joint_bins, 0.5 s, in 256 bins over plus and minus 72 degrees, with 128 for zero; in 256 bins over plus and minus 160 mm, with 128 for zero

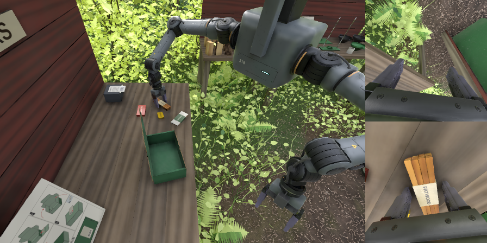R joints 65 78 -101 95 -54 4 5, 347 -467 16, -3 21 -98, -99 -16 0, 67. L joints 82 75 -89 109 -71 -21 122, 489 441 192, 34 12 -93, -3 99 12, 94. Torso joints 447. Base. Camera 869 396 855, -45 -53 -72, -78 63 2

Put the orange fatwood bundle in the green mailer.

128 128 128 128 128 128 129 172 128 128 128 128 128 128 128 255 128 128 128 128
